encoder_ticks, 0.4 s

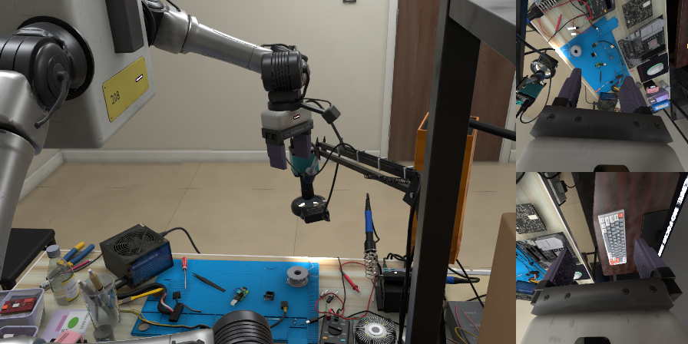R joints -4 52 -7 103 50 -88 15, 373 -466 302, 0 0 -100, 0 -100 0, 94. L joints 62 25 -74 122 66 -100 51, 391 33 488, 7 -10 -99, -63 -78 3, 61. Torso joints 583. Camera 466 -852 902, -14 88 -45, 99 13 -6
1998,2636,1966,3223,2617,1042,2216,94,2753,2335,1205,3439,2797,910,2626,61,583

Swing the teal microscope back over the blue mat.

1997,2637,1967,3223,2617,1042,2216,94,2904,2296,1179,3285,2933,915,2386,61,583
